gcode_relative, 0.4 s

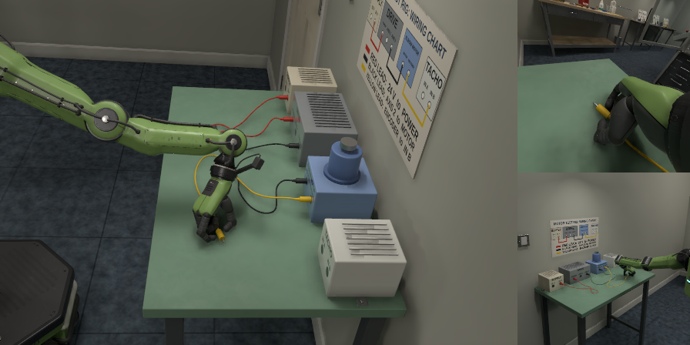R 285 -745 -4, -3 -35 -94, -100 8 0, 16, tips 17 25 106, 17 69 107, 7 43 74, -10 40 66. Base. Camera -387 -1316 857, 65 47 -60, 63 -77 9

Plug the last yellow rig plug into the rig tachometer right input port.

G91 G1 X0.0 Y0.0 Z0.0 A0.0 B0.0 C0.0 S7.7
M100 (thumb) 1.8 5.5 -0.2
M100 (index) 0.9 -8.5 -0.2
